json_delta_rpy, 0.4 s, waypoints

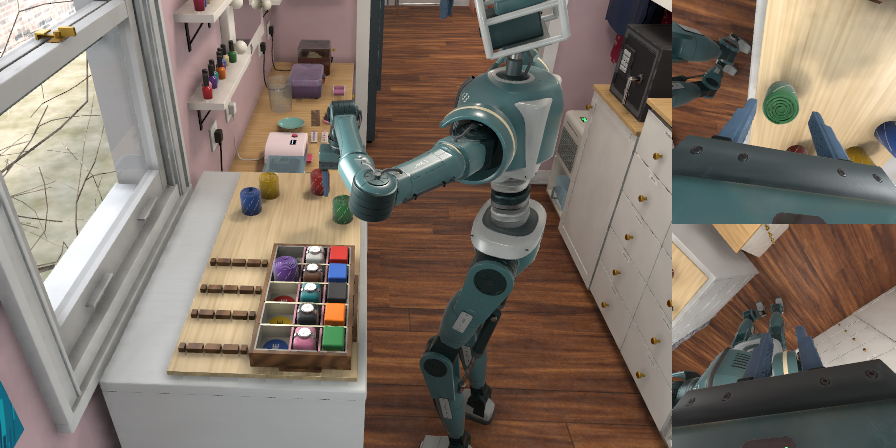R 290 -251 425, 1 0 -100, -1 -100 0, 30. L 345 288 101, 0 1 -100, 91 42 1, 68. Base. Camera -217 1388 843, 39 -73 -56, -89 -47 0

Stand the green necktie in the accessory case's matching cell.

{"right": {"position": {"x": -0.5, "y": 0.3, "z": 0.3}}, "left": {"position": {"x": 0.5, "y": -7.3, "z": -4.6}, "rotation": {"roll": -1.0, "pitch": -0.1, "yaw": -0.5}}, "base": {"forward": -0.1, "left": 0.2, "turn_left": 0.0}}
